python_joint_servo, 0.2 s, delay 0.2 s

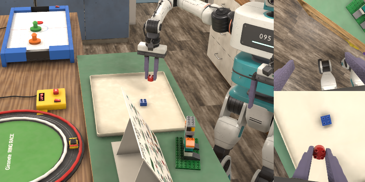R joints 70 107 -78 126 90 -81 -1, 270 -465 116, 0 0 -100, 35 -94 0, 30. L joints 107 39 -89 108 -74 97 -110, 414 151 253, 0 0 -100, 0 -100 0, 128. Torso joints 330. Base. Camera 1664 483 1042, -69 -51 -51, -60 80 2
right.servo_j([1.216, 1.865, -1.360, 2.194, 1.574, -1.410, -0.013])
right.gripper.move(0.030)
left.servo_j([1.864, 0.687, -1.550, 1.879, -1.292, 1.698, -1.928])
left.gripper.move(0.128)
torso.move(0.330)
base.move(0.000, 0.000, 0.000)

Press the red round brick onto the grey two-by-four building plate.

right.servo_j([1.239, 1.560, -1.230, 2.213, 1.570, -1.576, 0.255])
right.gripper.move(0.000)
left.servo_j([1.863, 0.688, -1.550, 1.879, -1.291, 1.697, -1.929])
